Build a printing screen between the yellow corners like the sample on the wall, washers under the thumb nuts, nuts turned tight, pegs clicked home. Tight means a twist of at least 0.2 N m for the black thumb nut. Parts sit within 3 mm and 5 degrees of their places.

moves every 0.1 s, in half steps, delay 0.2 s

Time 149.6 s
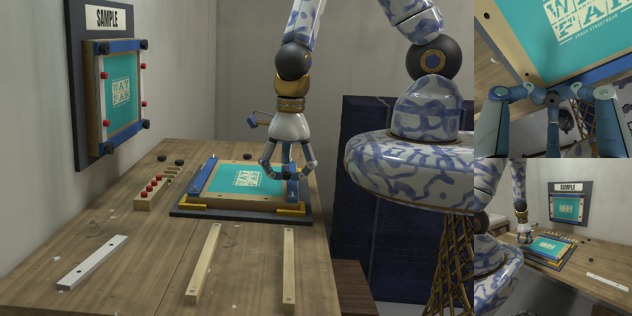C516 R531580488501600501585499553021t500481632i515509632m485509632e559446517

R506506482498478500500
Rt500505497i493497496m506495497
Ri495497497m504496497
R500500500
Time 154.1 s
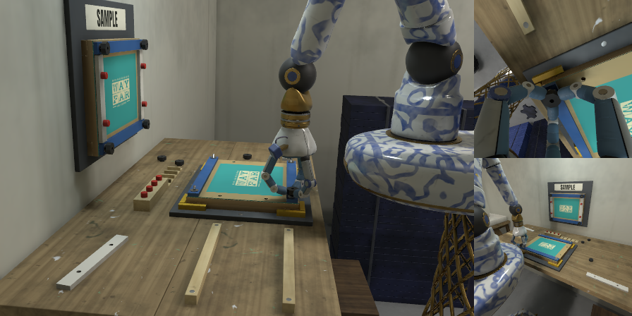C516 R533586481502600501461500592020t500481631i515508631m485509632e563449471

R502500500500614500500
R502502500502614500500
R502502500502612500500
R502500500500612500500
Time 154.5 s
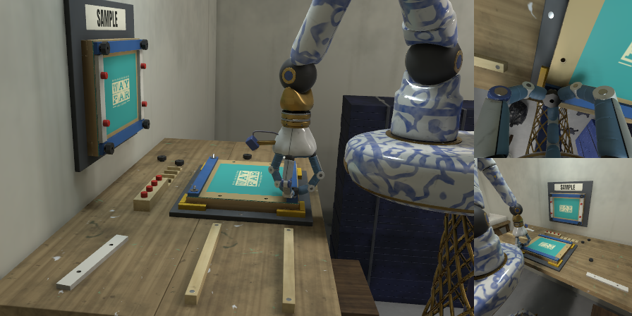C516 R533586481502600499545500589020t500481631i515508631m485509632e565451464

R500502500500614500500
R500502500500614500500e514520462
R502500500500614500500
R502502498500610500500
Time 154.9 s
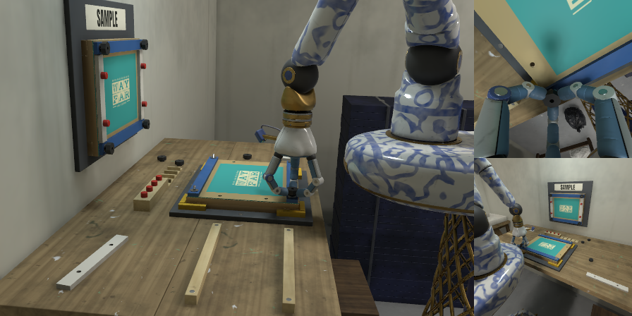C516 R533586481501600499597500524020t500481631i515508631m485509632e568454457

R500502498500592500500
R500502500502570500500
R500502500502538500500
R500500500500512500500
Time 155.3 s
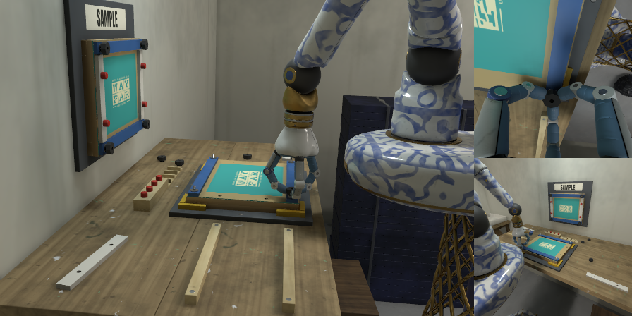C516 R533586481499600500585501447020t500481631i515508631m485509632e571457451

hold
R500502500t500507496i492496496m507493494
Rt500504498i496498498m504495497
R500500500500492500500t500502499i498499499m502498499
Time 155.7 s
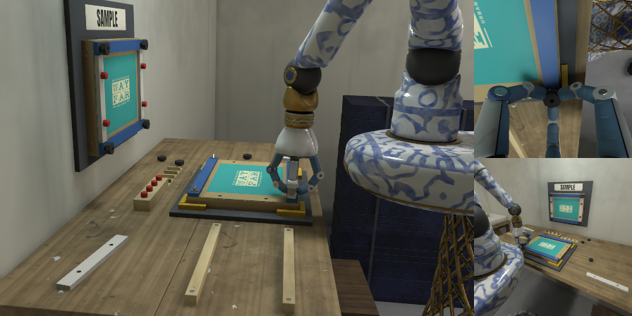C516 R533586481499600500574501433020t500481631i515508631m485509632e572458449

R500500500500482500500t500499500i501500500m500501500
R500502500500460500500t500499500i501500500m500501500e495498503
R500502500500436500500t500498500i501500500m499501500
R500500502500412500500t500498500i502501500m498501500
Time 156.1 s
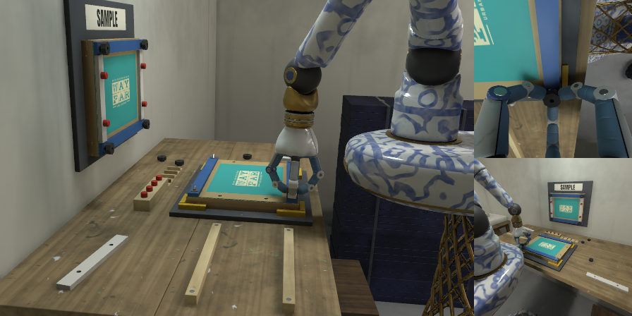C516 R533586481499600500578501438022t500480632i516509632m484509632e571458450

R498500502500394500500
R498500502502386500500
R498498502502384500500
R500498502500384500500t500501500i501500500m499501500
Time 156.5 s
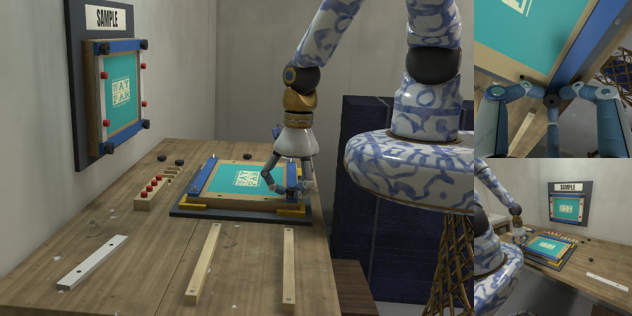C516 R533586481500600499600500496027t500477632i517510632m482510632e569455455

R500498500500384500500i501501500
R498500500500384500500t500500501
R498500500500384500500i501501501
R498498500500384500500e492490527
